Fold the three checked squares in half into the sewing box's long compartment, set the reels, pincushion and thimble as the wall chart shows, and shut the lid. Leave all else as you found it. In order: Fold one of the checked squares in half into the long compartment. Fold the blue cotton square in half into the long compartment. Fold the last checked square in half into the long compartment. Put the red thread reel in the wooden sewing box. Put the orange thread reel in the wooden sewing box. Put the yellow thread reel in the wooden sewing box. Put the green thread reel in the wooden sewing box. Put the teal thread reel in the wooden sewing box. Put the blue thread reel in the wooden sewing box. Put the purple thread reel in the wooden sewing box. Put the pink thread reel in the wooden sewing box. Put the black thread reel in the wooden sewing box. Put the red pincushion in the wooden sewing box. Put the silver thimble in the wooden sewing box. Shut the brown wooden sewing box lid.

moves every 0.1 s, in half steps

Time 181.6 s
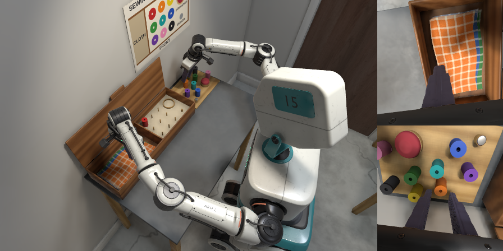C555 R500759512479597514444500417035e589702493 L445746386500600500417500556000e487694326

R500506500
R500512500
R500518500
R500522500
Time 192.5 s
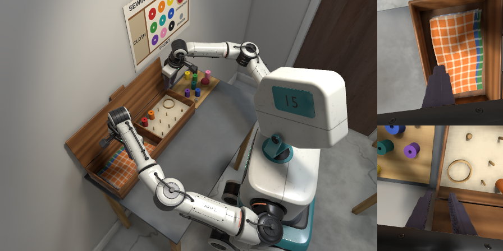C555 R480747489478597514444500417034e568695485 L445746386500600500417500556000e487694326

R546500582
R545500579
R543500575
R541500571
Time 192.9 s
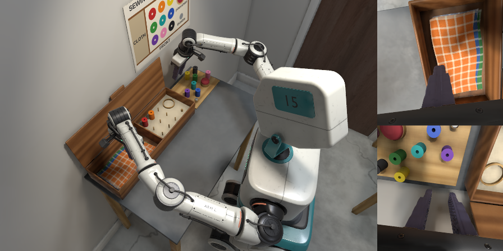C555 R489747505478597514444500417034e578697490 L445746386500600500417500556000e487694326

R537500566
R534502560
R530506555
R527510550
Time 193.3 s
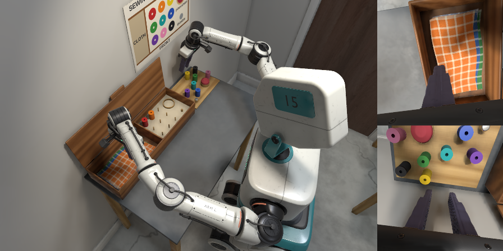C555 R497747519479597514444500417034e583699492 L445746386500600500417500556000e487694326

R522518539
R517526528
R511532520
R505534511
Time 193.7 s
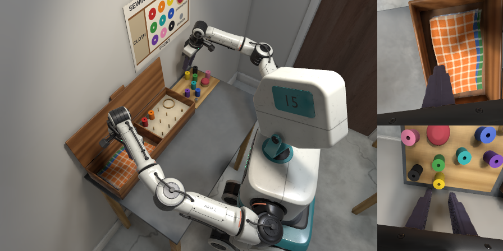C555 R502753527479597514444500417034e586701493 L445746386500600500417500556000e487694326

R502530504e506502502
R502524501
R500516500
R500512500
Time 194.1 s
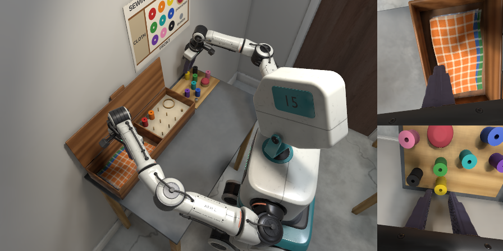C555 R502758528479597514444500417034e587702493 L445746386500600500417500556000e487694326

R500506500
hold
hold
R500506500
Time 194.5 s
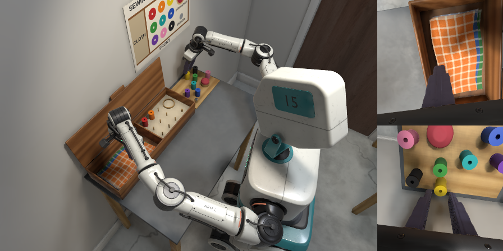C555 R502759528479597514444500417034e587703493 L445746386500600500417500556000e487694326

R500512500
R500518500
R500522500
R500524500
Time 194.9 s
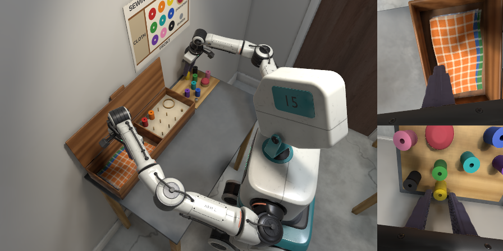C555 R502764528479597514444500417034e587704493 L445746386500600500417500556000e487694326

R500524500
R500522500
R500518500
R499514502
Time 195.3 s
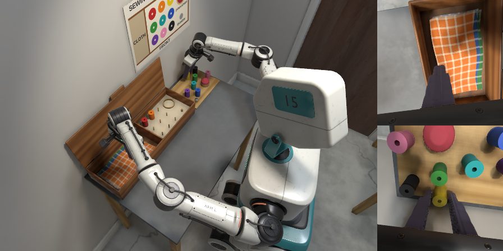C555 R502768528479597514444500417034e587706494 L445746386500600500417500556000e487694326

R499510502
R500506500
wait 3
R500500500500500500497
hold
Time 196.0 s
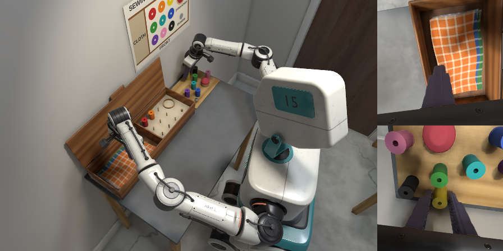C555 R502769528479597514444500417034e587706494 L445746386500600500417500556000e487694326

hold
hold
R500500500500500500497
hold
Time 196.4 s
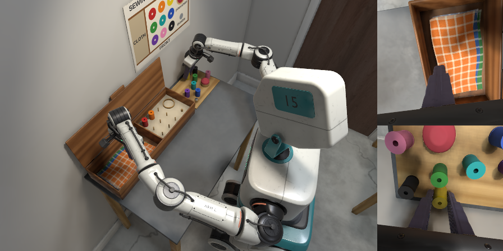C555 R502769528479597514444500417028e587706494 L445746386500600500417500556000e487694326

R500498500500500500497
hold
R498500499500500500497
hold
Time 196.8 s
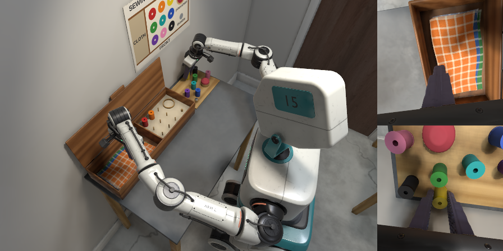C555 R502769528479597514444500417027e587706494 L445746386500600500417500556000e487694326

R500500500
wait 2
R500494500
R500486500
R500476500
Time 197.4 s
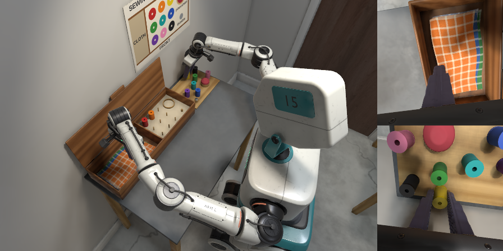C555 R502767528479597514444500417027e587706494 L445746386500600500417500556000e487694326

R500468500
R500460500
R498452499
R498442496
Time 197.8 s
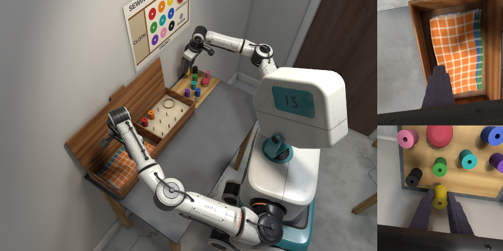C555 R502757528479597514444500417027e587703493 L445746386500600500417500556000e487694326

R494436491
R486442471
R473452450
R463470431
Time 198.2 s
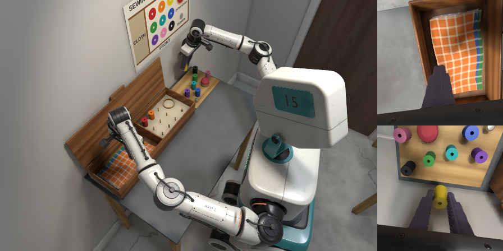C555 R497745520478597515444500417027e583698492 L445746386500600500417500556000e487694326

R456490419e472482488
R452498414
R451498413
R453502412
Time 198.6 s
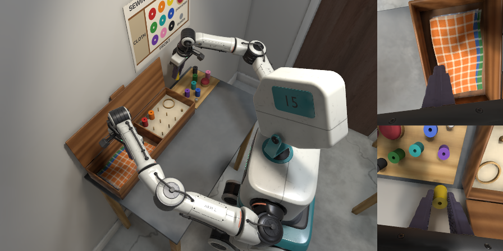C555 R486745501479597515444501417027e576695489 L445746386500600500417500556000e487694326

R455502416
R457500422
R459500426
R463500431
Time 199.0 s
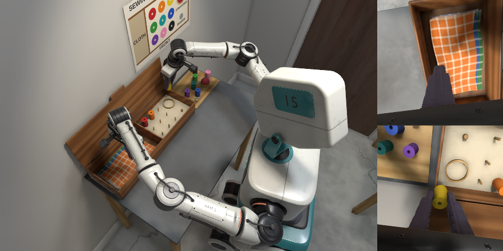C555 R477745483479597515444501417027e566694484 L445746386500600500417500556000e487694326

R466500436
R469500440
R470500445
R472500449e471492475
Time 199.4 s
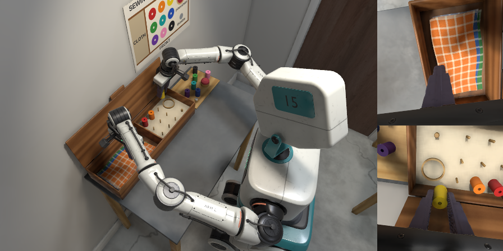C555 R470745470479597515444500417027e557692478 L445746386500600500417500556000e487694326

R476504454e475488476
R480512465e478500483
R485522475e487508491
R492530487
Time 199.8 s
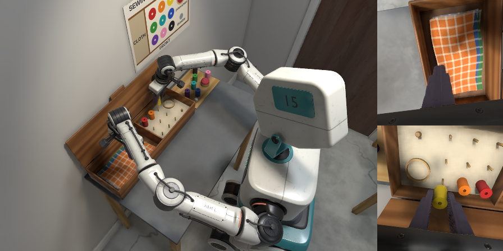C555 R466748464479597515444500417027e552692474 L445746386500600500417500556000e487694326

R497530493
R499526497
R500522500
R499516502
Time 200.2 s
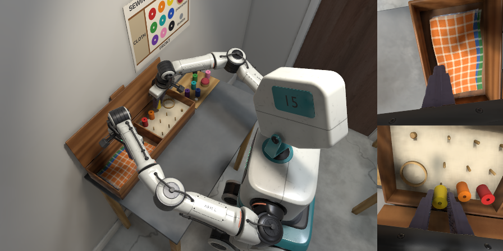C555 R466754463479597515444500417027e552694474 L445746386500600500417500556000e487694326

R499510502
hold
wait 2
R501502498
R501504498
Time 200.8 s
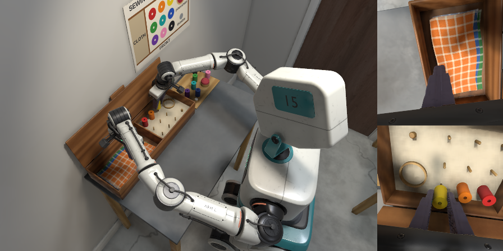C555 R466755463479597514444500417027e552695475 L445746386500600500417500556000e487694326

R500506500
R500506500
R502508501
R502508501
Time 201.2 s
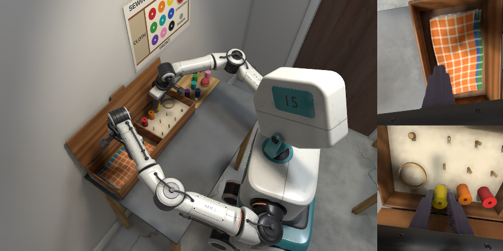C555 R466756463478597515444500417027e552696475 L445746386500600500417500556000e487694326

R500510500
R500510500
R500510500
R500510500
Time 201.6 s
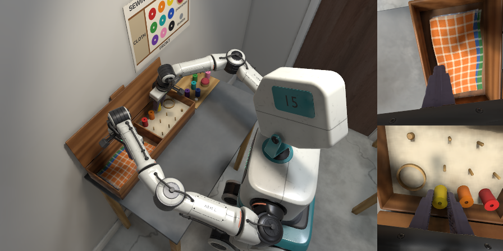C555 R466759463478597515444500417027e552697475 L445746386500600500417500556000e487694326

R500510500
R501508498
R501508498
R500506500
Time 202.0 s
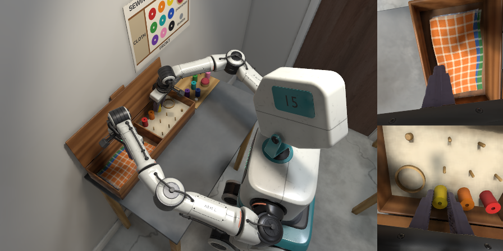C555 R466761463478597515444500417027e552697475 L445746386500600500417500556000e487694326

R500506500
R500504500
R500504500
hold
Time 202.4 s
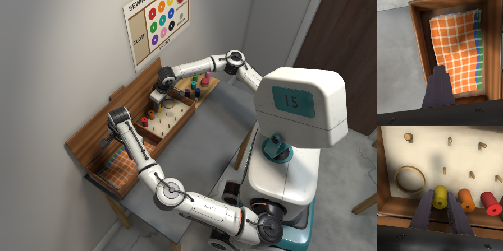C555 R466762463479597514444500417027e552698476 L445746386500600500417500556000e487694326

R500502500
hold
hold
R500500500500500500507
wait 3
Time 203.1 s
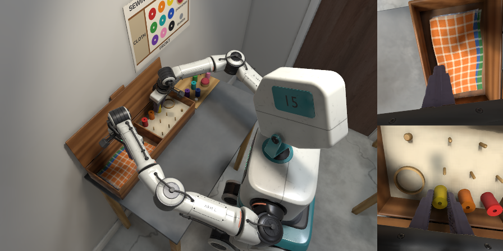C555 R466762463479597515444500417027e552698476 L445746386500600500417500556000e487694326

hold
hold
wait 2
R500492500
R500484500
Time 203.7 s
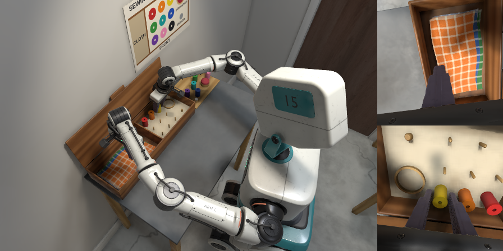C555 R466761463478597515444500417034e552698476 L445746386500600500417500556000e487694326

R500476500
R501468498
R500458500
R504452505
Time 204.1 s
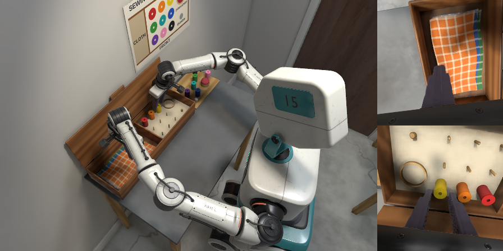C555 R466753463478597515444500417034e552695475 L445746386500600500417500556000e487694326

R517458521
R532468541
R543482558
R552494569
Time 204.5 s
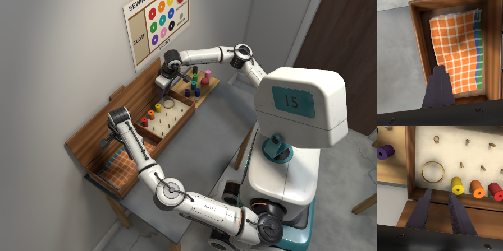C555 R474747473478597515444500417034e559693479 L445746386500600500417500556000e487694326

R558500574
R559502577
R559502577
R557500576e560506526
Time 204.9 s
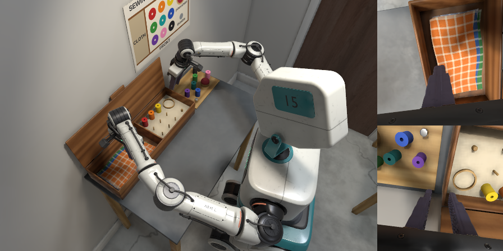C555 R487747490478597514444500417034e573696488 L445746386500600500417500556000e487694326

R556500574e560506522
R555500572
R553500568
R550500565
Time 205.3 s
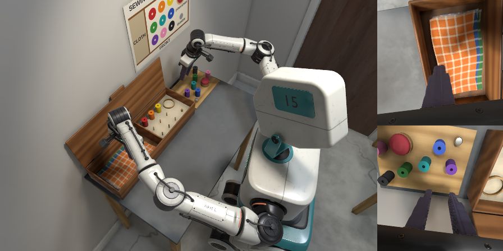C555 R499747505478597514444500417034e586698492 L445746386500600500417500556000e487694326

R546500560
R542500555
R538504550
R534510545
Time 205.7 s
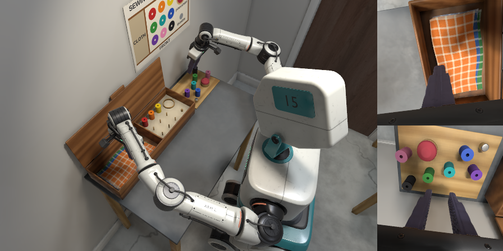C555 R508748518478597514444500417034e594700494 L445746386500600500417500556000e487694326

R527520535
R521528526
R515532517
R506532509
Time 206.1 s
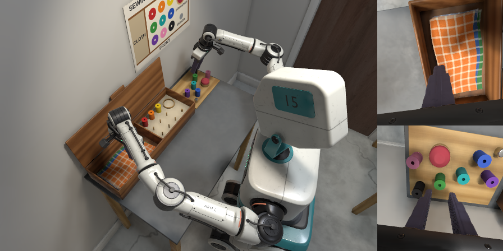C555 R513754523479597514444500417034e598703495 L445746386500600500417500556000e487694326

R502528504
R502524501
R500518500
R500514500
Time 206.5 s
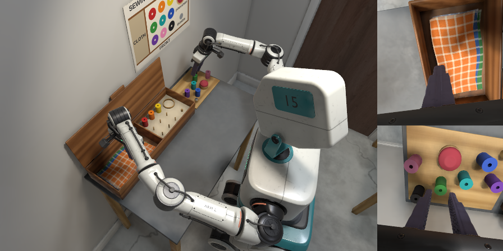C555 R513758523479597514444500417034e599705495 L445746386500600500417500556000e487694326

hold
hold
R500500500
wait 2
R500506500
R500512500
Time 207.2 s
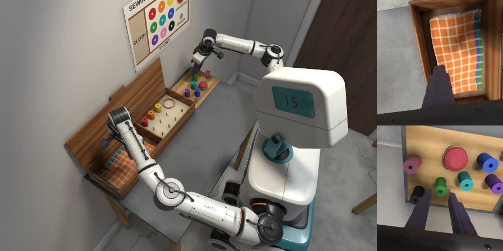C555 R513760523479597514444500417034e599705495 L445746386500600500417500556000e487694326

R500518500
R500522500
R500524500
R500524500
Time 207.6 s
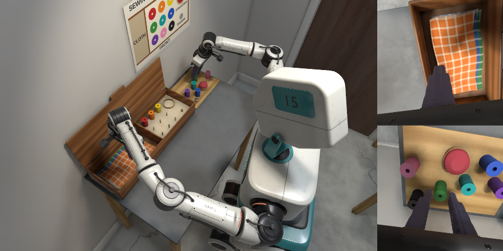C555 R513764523479597514444500417034e600707495 L445746386500600500417500556000e487694326

R498522499
R498518499
R500514500e503496499
R500510500
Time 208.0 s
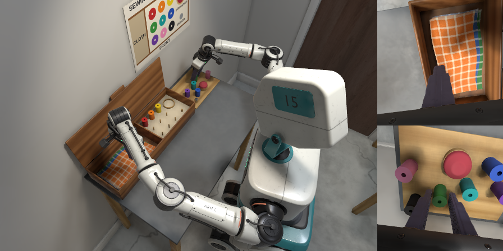C555 R513769523479597514444500417034e600707495 L445746386500600500417500556000e487694326

hold
R500502500
hold
hold
R500500500500500500497
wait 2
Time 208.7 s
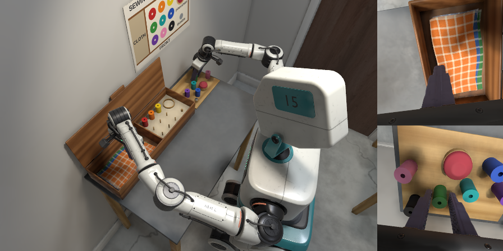C555 R513769523479597514444500417034e600707495 L445746386500600500417500556000e487694326

hold
R500500500500500500497
hold
R500500500500500500497
hold
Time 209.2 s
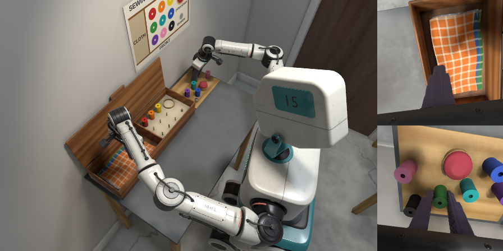C555 R513769523479597514444500417027e600707495 L445746386500600500417500556000e487694326

R500500500500500500497
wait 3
R500494500
R500486500
R500476500
R500470500
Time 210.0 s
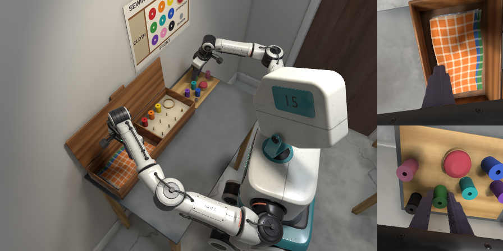C555 R513766523479597514444500417027e600706495 L445746386500600500417500556000e487694326

R500462500
R500454500
R498444499
R496440492
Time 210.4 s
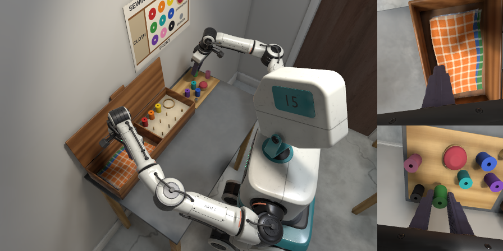C555 R512756523479597514444500417027e599704495 L445746386500600500417500556000e487694326

R487440477
R476446457
R465466437
R455488423e467480492
